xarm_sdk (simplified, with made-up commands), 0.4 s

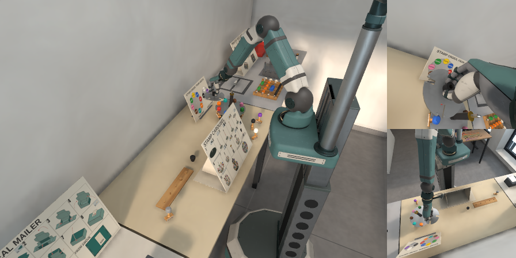R 493 -383 249, 0 0 -100, 73 -69 0, 18, tips 15 30 124, 24 62 125, 6 65 125. Base. Camera 232 1128 1139, 20 -77 -61, -97 -26 1
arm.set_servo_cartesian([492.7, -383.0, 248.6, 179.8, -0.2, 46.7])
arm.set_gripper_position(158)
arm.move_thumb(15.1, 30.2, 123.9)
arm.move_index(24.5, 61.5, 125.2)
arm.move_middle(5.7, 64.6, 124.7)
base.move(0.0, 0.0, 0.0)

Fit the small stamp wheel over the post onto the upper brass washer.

arm.set_servo_cartesian([419.6, -462.7, 291.3, 180.0, 0.1, 36.4])
arm.set_gripper_position(29)
arm.move_thumb(16.4, 48.0, 117.9)
arm.move_index(22.7, 52.6, 122.4)
arm.move_middle(5.5, 55.6, 121.0)
base.move(0.1, 0.0, 0.0)
